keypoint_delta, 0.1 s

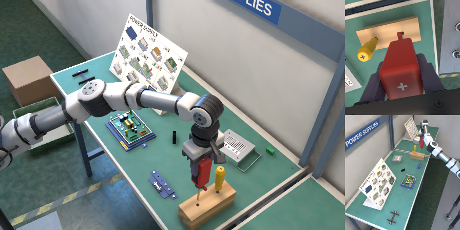R 85 824 632, 0 100 0, -81 0 -59, 42. Base. Camera 1094, 0 70 72, 100 0 0

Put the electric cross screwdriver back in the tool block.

R500505499494500494510500506 B500500500
